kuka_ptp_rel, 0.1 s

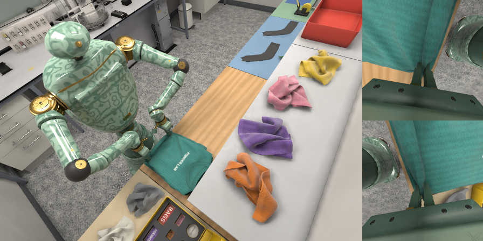R joints 80 23 -125 113 -158 76 -1, 346 -98 66, 24 0 -97, 97 0 24, 8. L joints 72 28 -116 113 65 -83 36, 348 104 66, 24 0 -97, -97 1 -24, 7. Torso joints 431. Base. Camera 850 -238 1054, -41 39 -82, 80 59 -12

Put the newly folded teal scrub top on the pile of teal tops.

R: PTP_REL {A1 0.04, A2 0.10, A3 0.04, A4 0.06, A5 0.03, A6 -0.08, A7 -0.04}
R: GRIP(4.2)
L: PTP_REL {A1 -0.02, A2 0.00, A3 -0.03, A4 0.11, A5 -0.14, A6 -0.09, A7 0.11}
L: GRIP(4.4)
